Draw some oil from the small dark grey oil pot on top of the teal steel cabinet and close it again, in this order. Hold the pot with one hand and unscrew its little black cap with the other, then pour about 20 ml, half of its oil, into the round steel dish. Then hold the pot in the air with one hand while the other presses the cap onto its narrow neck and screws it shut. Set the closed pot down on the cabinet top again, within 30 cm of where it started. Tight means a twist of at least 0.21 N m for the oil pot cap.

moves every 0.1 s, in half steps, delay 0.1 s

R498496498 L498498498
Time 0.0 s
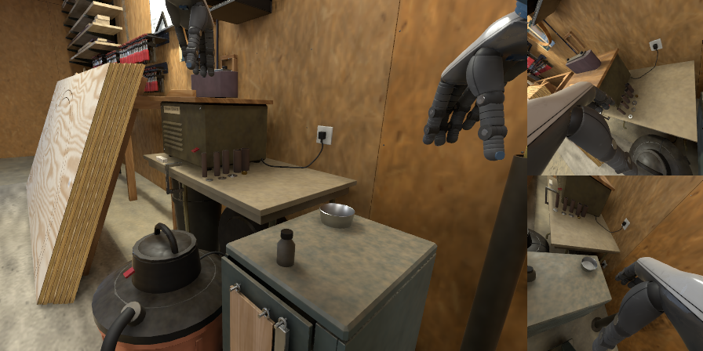C515 R587513371499600500504500600137t521485675i530648677m506649678r482650673l460647646e621424238 L456475447500600500495500400136t521515675i530352677m506351678r482350673l460353646e382456341

hold
Li501500500m501500500r500515502l500503502
Li503500500m502500500r501559491l502531509
Li503500500m503500500r502583458l509576494
Lr503569425l510585454
Lr502530436l506553436
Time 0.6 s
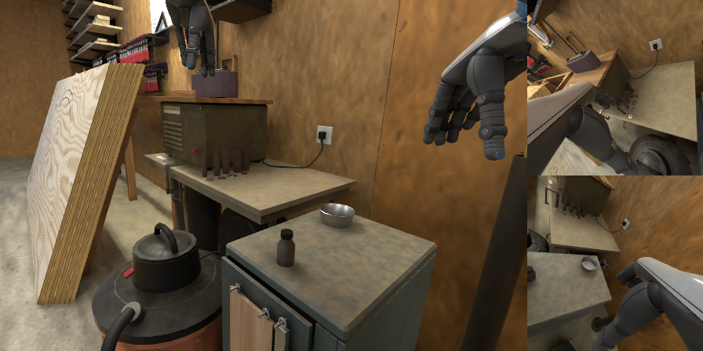C515 R587513371499600500504500600137t521485675i530648677m506649678r482650673l460647646e622423238 L456475447499600500495500400136t521515675i533352677m508351678r484428645l466414649e382456341

Ll501514452
Li501500500r501500492l500500482
Lr501500497l501500495
Ll501500497
Ri501500500m501500500r500485502l500497502
Ri503500500m502500500r501441491l502469509 Ll501499498
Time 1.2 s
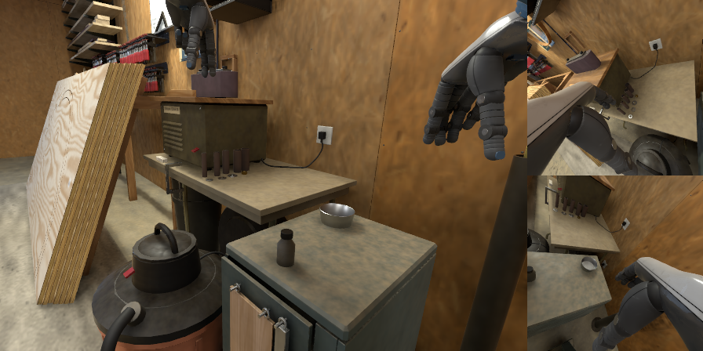C515 R587513371499600500504500600137t521485675i530648677m506649678r482650673l460647646e622423238 L456475447499600500495500400136t521516675i534352677m509351678r486443595l470447588e382456341

Ri503500500m503500500r502417458l509424494
Rr503431425l510415454 Ll500499499
Rr502470436l506447436 Ll500499499
Rl501486452 Ll500499499
Rr501500492l500500482
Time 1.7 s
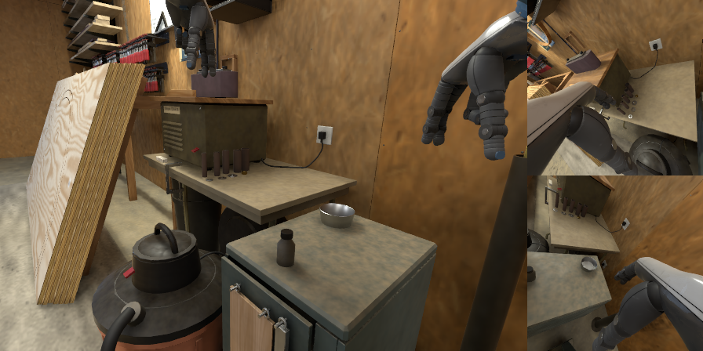C515 R587513371499600500504500600137t521484675i533648677m509649678r485556603l470553607e622424238 L456475447499600500495500400136t521516675i534352677m509351678r486443594l470445586e382456341

Ri501498501r501500497l501502492 Li500502501
R488496500500504500500t500504501i501493501m500496500 L502502490499502496500t500496501i500507501m500504500e493498503
R471494504500510500500t500507502i500490501m500493500 L510508480496504489500t500493502i500510501m500507500e475496501
R445494507500516500500t500509501i500490500m500490500 L522518464494510478500t500491501i500511500m500510500e458500494
R422492513500522498500t500510501i500491500m500490500 L531526449492514470500t500490500i500509499m500510500e462514476
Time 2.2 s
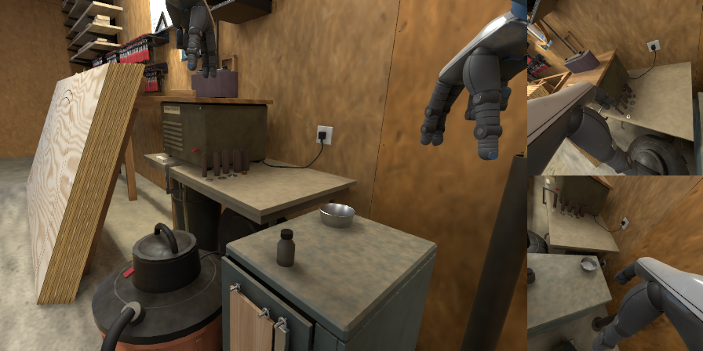C515 R585513371499600500507500600134t521488676i534640678m509645678r486557594l470555585e620427238 L458476445502600499494499400133t521512676i534360678m509355678r486443594l470445585e380456341

R409492514500526498500t500510500i500490500m500489500 L537534438489516465500t500490500i500510500m500511500e476532458
R405490517500528498500t500510500i500490500m500489500 L541536437489516463500t500490500i500510500m500511500e490540449
R407492518500528498500t500509500i500490500m500489500 L543538437489516463500t500490500i500510500m500511500e495540446
R409492518500528498500t500509500i500490500m500490500 L545538438489516463500t500489500i500510500m500510500e497538446
R409492516498528498500t500509500i500489500m500490500 L543538439487516463500t500490500i500510500m500510500
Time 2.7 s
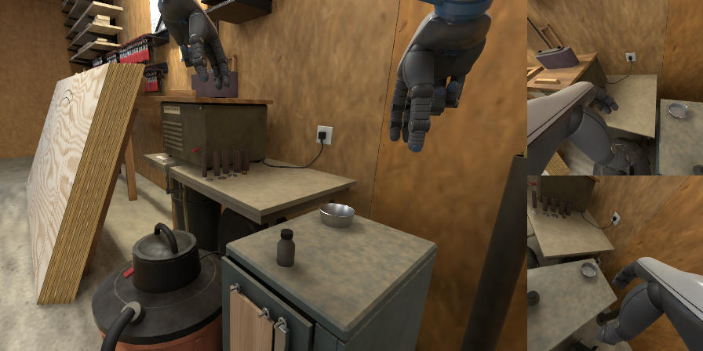C515 R564511376499600501530500596101t522504677i534624678m509628678r486557594l470555585e603451243 L469484431528595489479495402100t522496677i534376678m509373678r486443594l470445585e373463330

R407492518498528500500t500509500i500489500m500490500 L543538439487514463500t500490500i500511500m500511500e492532451
R407490518498528500500t500509500i500489500m500489500 L541540439489514463500t500490500i500511500m500511500e486526456
R407492518498528498500t500509500i500495500m500489500 L543540437489514463500t500490500i500505500m500511500e491526455
R407492518498528498500t500509500i500495500m500495500 L543540437490516461500t500490500i500505500m500505500e503526454
R407492518498528498500t500509500m500495500 L545540438488516461500t500497500m500505500
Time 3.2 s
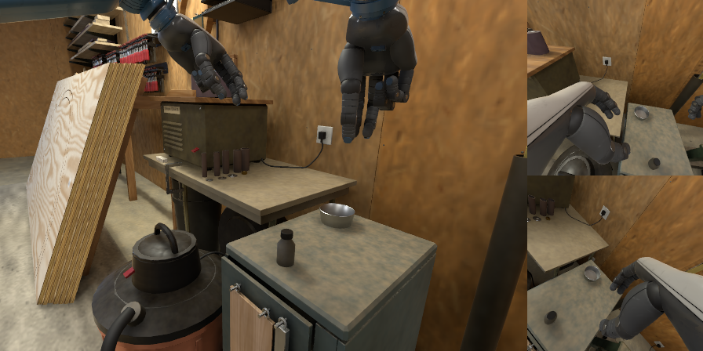C515 R541509380499600501553500585070t522518677i534608678m509611678r486557594l470555585e579471256 L482494415552582475464494407067t522479677i534392678m509390678r486443594l470445585e370470319

R407492518500528498500t500502499i500496499r500500499l500500499 L545542440489514463500t500497500
R407492516500528500500t501512498i499492499m500491498r500501497l500501497 L545542440489514463500i500501500m500502500e518522463
R418494514498524500500t500501500i501500500m500499500r499500500l501500500 L540536445490512467500t500491499i499505500m500504499r500500497l500500497e506510481
R434492511498520498500t500504500i500499500m500498500l501500500 L531528457491510474500t500498500i499500500m500501500r499500500l500500499e502504492
R460496508498512498500t499497501i500504501m500503501r500500502l500499501 L518516473495506483500i500499500r500500501
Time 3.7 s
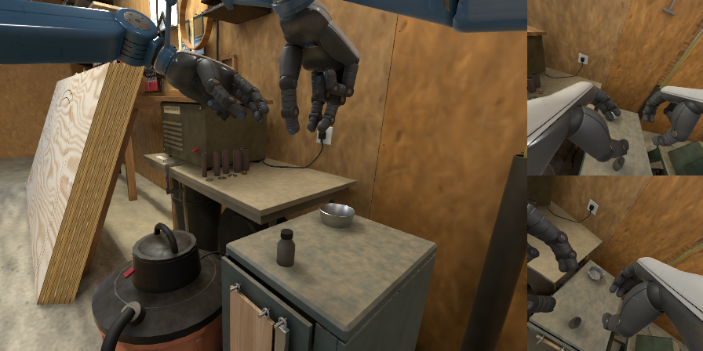C515 R521507385499600501571500571051t522530676i533601677m509602677r486557592l470556583e553481270 L493502401568562460451498413057t522474677i534395678m509395678r486443594l470445585e373476309

R481498502i500502500 L509508487498502491500m500498500l501500501
Lm500499500
hold
hold
L498498498
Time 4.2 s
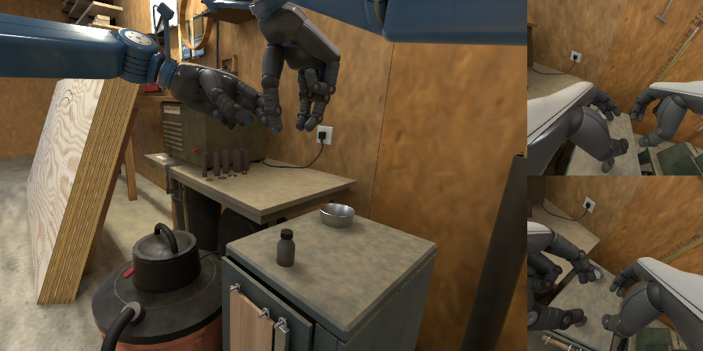C515 R514507386501600500576499565056t521528677i534605678m509605678r486557594l469555584e547482274 L497505397572553456448500415055t521472677i533395678m509395678r486443594l470445584e373476308

hold
R498496498 L496496497
L497496495
hold
hold
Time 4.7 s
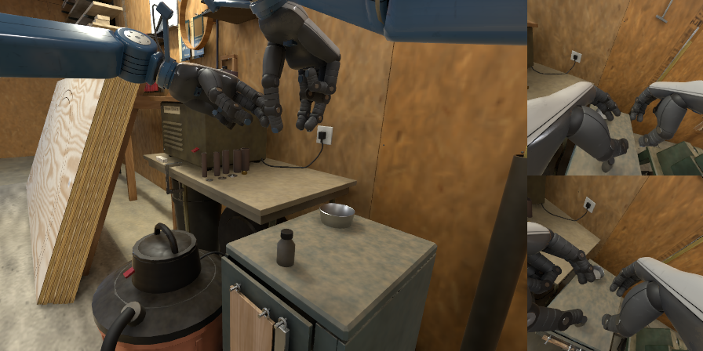C515 R514507386500600500576500566056t521528677i534605678m509605678r486557594l469555584e547482273 L497505396572553456448500415055t521472677i533395678m509395678r486443594l470445584e373476308

R498498498
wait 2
R498504498e501504504 L500504498e503504507
R498514498e501516504 L500514498e503514507
R498528498e501530506 L498528498e503528505
R498538498e499540504 L498538498e504540503
R500548498e500544502 L498548498e505544503
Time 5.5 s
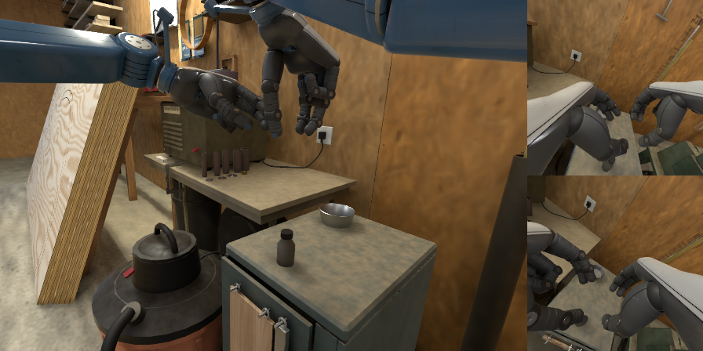C515 R514509386500600500575500566056t521528677i534605678m509605678r486557594l469555584e548485274 L497507396572553456448500415055t521472677i534395678m509395678r486443594l470445584e373479308

R500554498e498546500 L500552498e505544503
R498548498e498544502 L498548498e505544503
R498542498e497544504 L498542498e504544503
R498540498e499544504 L498540498e503542505
R498542498e499544504 L498542498e503542505
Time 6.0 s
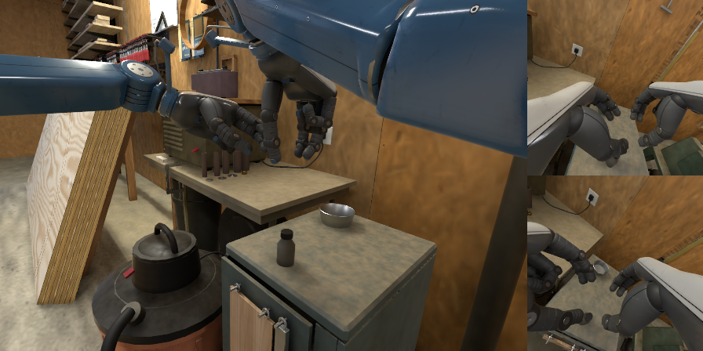C515 R514521386500600500575500566056t521528677i534605678m509605678r486557594l469555584e548497273 L497520396572553456448500415055t521472677i533395678m509395678r486443594l470445584e373491307

R498540498e499544506 L500540500e503542505
R500540498e499544506 L500542500e503544505
R500542498e499546504 L500542498e503544505
R500544498e497546504 L498544498e504544503
R498544498e497544504 L498542498e504544503
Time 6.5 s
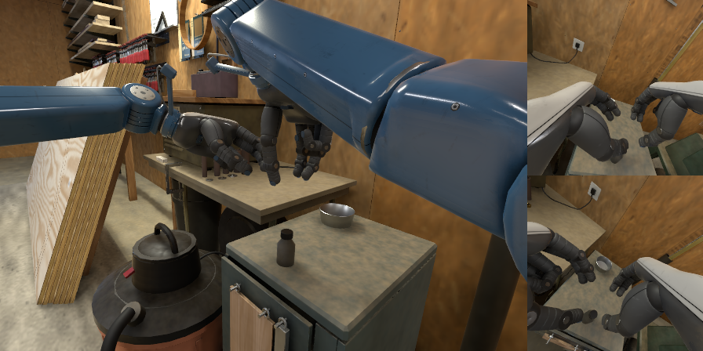C515 R514534386500600500575500566056t521528677i534605678m509605678r486557594l469555584e548508273 L497532396572553456448500415055t521472677i533395678m509395678r486443594l470445584e373502308

R498542498e499544504 L498542498e504544503
R498540500e499544506 L498540498e503544505
R498540500e499544506 L498542498e503544505
R498544498e497544504 L498544498e503542505
R500544498e500544502 L500542498e503542505
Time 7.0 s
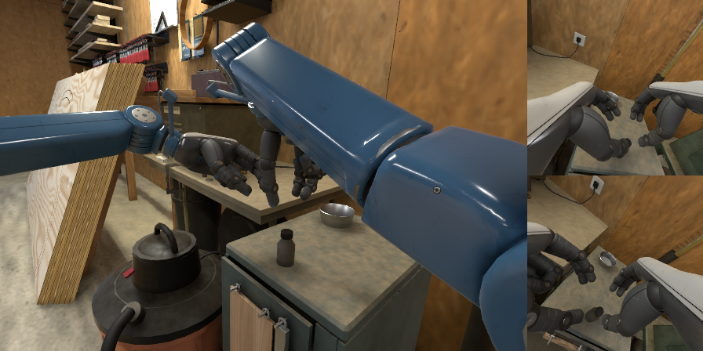C515 R514545386500600500575500566056t521528677i534605678m509605678r486557594l469555584e548519273 L497543396572553456448500415055t521472677i534395678m509395678r486443594l470445584e373513307

R500542498e499544504 L500540498e503542505
R500534498e499544506 L500534498e503542505
R498526498e498542510 L498528498e501540506
R498514500e498526510 L498514500e501526506
hold
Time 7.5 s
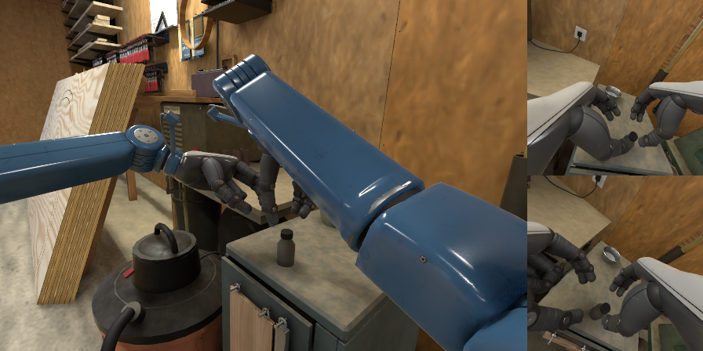C515 R514555386500600500576500566056t521528677i534605678m509605678r486557594l469555584e548530273 L497553396572553456448500415055t521472677i534395678m509395678r486443594l470445584e373524308

hold
hold
hold
hold
R501514496t500503500i500499500m500499500
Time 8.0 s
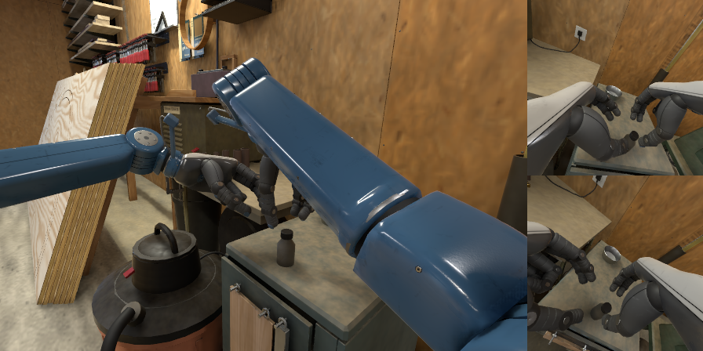C515 R514556386500600500575500566056t521528677i534605678m509605678r486557594l469555584e548532274 L497554396572553456448500415055t521472677i534395678m509395678r486443594l470445584e373525308

R504528493500500502500t500506500i500496500m500495500
R504538491t500506500
R504534493t500506500i500496500m500495500
R501528496t500504500i500496500m500495500
R500520498i500496500
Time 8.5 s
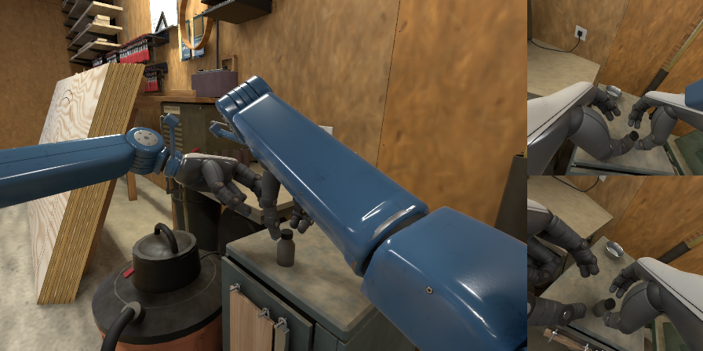C515 R514563385500600500575501566043t522535677i534600678m509599678r486557594l469555584e548532270 L497554396572553456448500415055t521472677i534395678m509395678r486443594l470445584e373525308

R498510500t500502499i500499500m500499500
Rt500508498i500497499m500497499r500500498l501501498
R498498498t499500500i500498500m500499500r499500500l501500500
Rt500503500m500498500r500500499
Rt500497501i500501501m500500501r500500501
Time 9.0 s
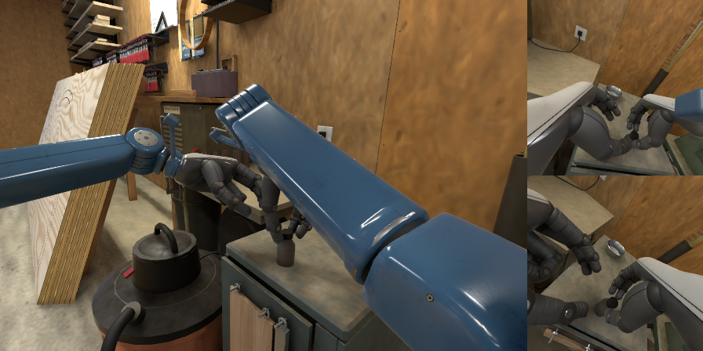C515 R514565385500600500575501566034t521540676i534596678m509595677r486557593l470555584e548532269 L497554396572553456448500415055t521472677i533395678m509395678r486443594l470445584e373525308

Rt500502500i500498500m500496500
Rt500503500i500495500m500495500
Rt500504500m500495500
Rt500504500i500495500m500495500
Rt500503500i500495500m500495500
Rt500504500i500495500m500495500
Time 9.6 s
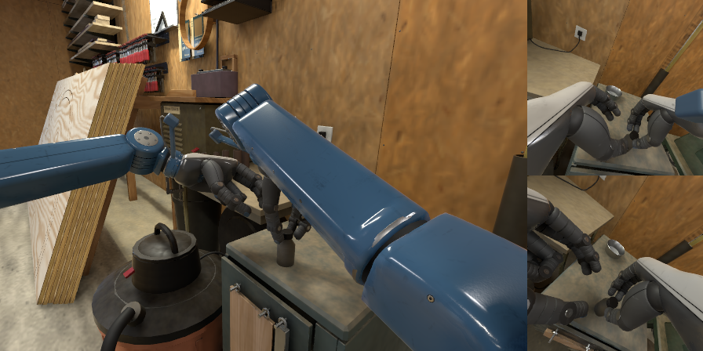C515 R514565385500600500576500566026t522543676i534591678m509589678r486557594l470555584e548532269 L497554396572553456448500415055t521472677i534395678m509395678r486443594l470445584e373525308

Rt500499500i500495500m500495500
Ri500495500m501500500
Rt500508498i499497499m500496498r500500499
Rt502522494i498494497m500492496r500500496l500501497
Rt502526492i498492496m499490495l501500496
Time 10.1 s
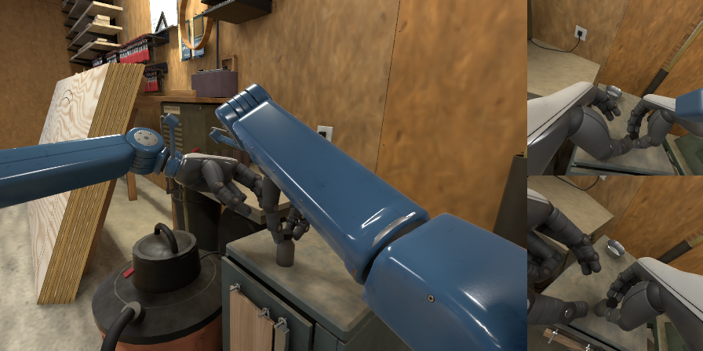C515 R514565385500600500576500566020t521543677i534584678m509585678r486557594l470555584e548532269 L497554396572553456448500415055t521472677i533395678m509395678r486443594l470445584e373525308

Rt502523493i499490497r500500496l501501496
Rt502521493m499489495r500500496l501501496
Ri498489497r500500496
Rr500501496l500501497
Rr500501496l500501497
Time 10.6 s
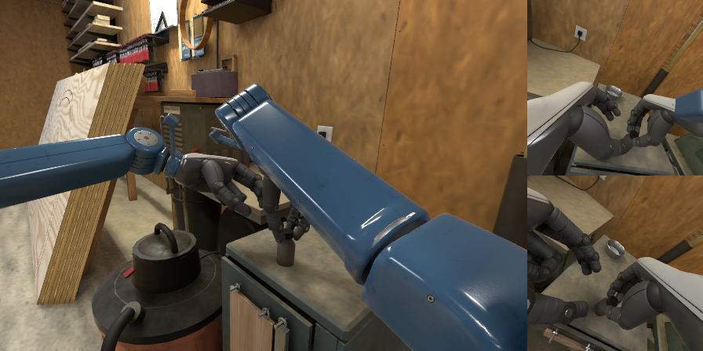C515 R514565385500600500576500566017t522547676i534586678m508584677r486557587l470557578e548532269 L497554396572553456448500415055t521472677i534395678m509395678r486443594l470445584e373525308

hold
Ri498489496r499501496l500501497
R498488498 L499490496
R494472499 L499476496
R478452500500496500500t502522493i498488496r500502498l500501499e497498526 L487462493500498500500
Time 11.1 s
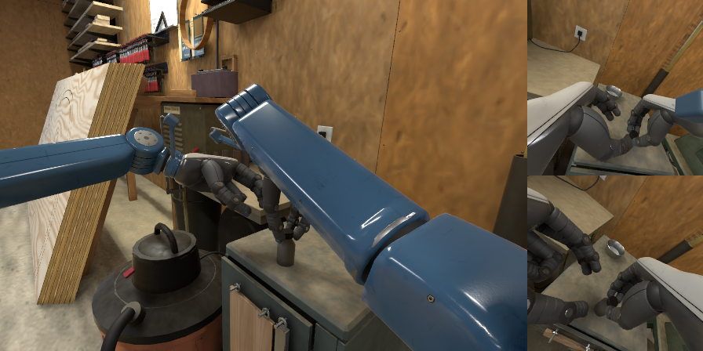C515 R514565385500600500575500566017t522547676i534586678m508584677r486558582l469558574e548532269 L497554396572553456448500415055t521472677i533395678m509395678r486443594l470445584e373525308

R457440501500486500500l500501499 L467454491498496498500
R442440503500476500500t502525492i497487496m500487495r500502499 L447462487497492495500
R434450503500468500500t503528490i497485495m500486494 L437478487494486491500
R434462501500464500500t503530489r499501499 L432494484493482486500
R434468501500462500500m499485493e511492529 L432504484493480484500
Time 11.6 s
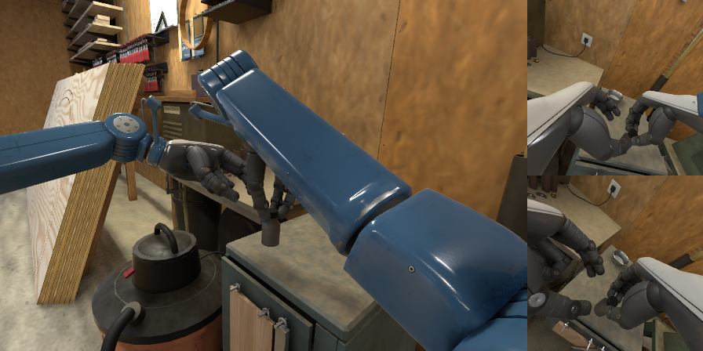C515 R504553385500600500565500576016t522547676i534585678m509584678r486560580l469559572e547532275 L488545394576551460453500412055t522472677i534395678m509395678r486443594l470445584e364526302

R434474501500460502500 L430506484493480484500
R432476504500460502500 L428510483493478484500
R426478503500460502500 L422512484493478484500
R420478502500462502500 L418514483495478483500
R414480501500462502500 L413514484495478483500
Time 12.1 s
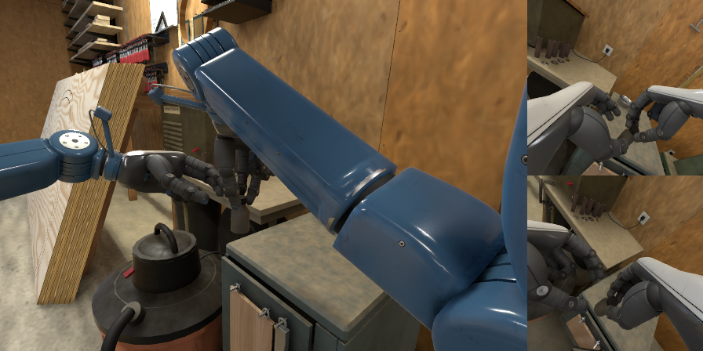C515 R487546386501600500536500593016t521548676i534585678m509584678r485561579l469560572e548530282 L471546391588539473470500404055t522472677i534395678m509395678r486443594l470445584e355529283

R410482502499464504500e482494539 L411514484495478485500
R409482504501468504500e476494540 L413512486497480485500
R411486504502474502500e468494538 L413512488498482487500
R409488504500476502500 L415510489498486489500
R407488504500480502500 L414508491498488491500
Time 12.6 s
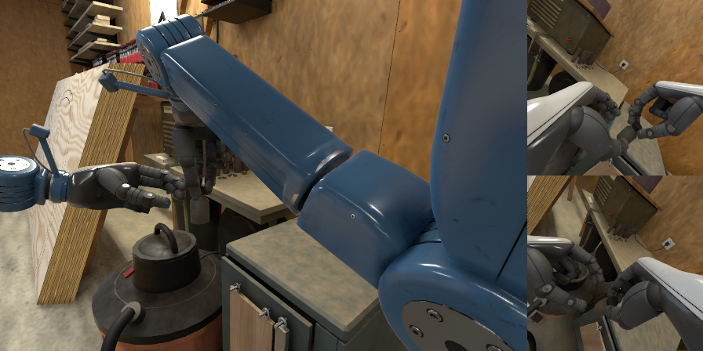C515 R464542387501600500507500600016t521548676i534585678m509584678r485561579l469560572e542529292 L450548389596527489488500401055t522472677i534395678m509395678r486443594l470445584e349529263

R408490502499484504500 L413506495500492492500
R410492502501490504500 L413504497499494494500
R420494502502494502500 L423502499499496496500
R436496501e457496522 L441502498
R461496500502498502500i497484494 L464500499500500498500
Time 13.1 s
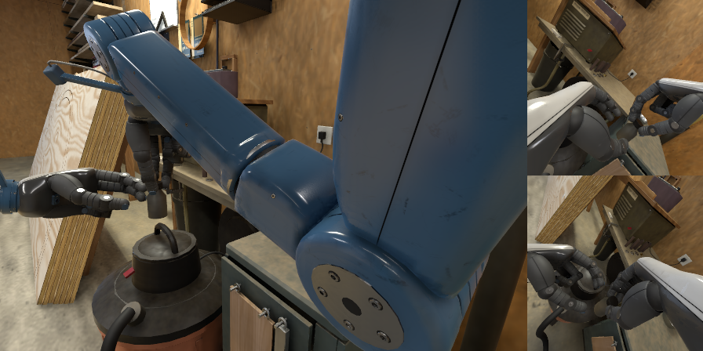C515 R441540388501600500495500600016t521548676i534585678m509584678r485561579l469560572e527528299 L428550388598522496496500400055t522472677i534395678m509395678r486443594l470445584e344527254

R484496499
hold
hold
hold
hold
